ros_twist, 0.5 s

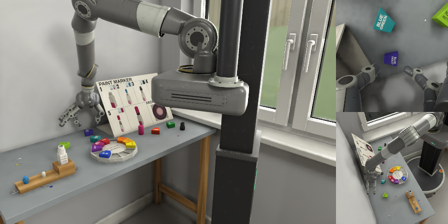R 676 -177 71, 17 -8 -98, 71 70 7, 58, tips 0 -42 176, 30 124 157, 0 39 178, -30 124 157. Camera -166 835 541, 35 -88 -31, -93 -37 1

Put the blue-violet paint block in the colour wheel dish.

twist: {linear: {x: -0.002, y: 0.002, z: -0.052}, angular: {x: 0.00, y: 0.00, z: 0.00}}
gripper: {position: 0.044}
thumb: {thumb_x: 0.000, thumb_y: 0.011, thumb_z: -0.001}
index: {index_x: 0.000, index_y: -0.004, index_z: 0.004}
middle: {middle_x: 0.000, middle_y: -0.013, middle_z: -0.001}
ring: {ring_x: 0.000, ring_y: -0.003, ring_z: 0.003}
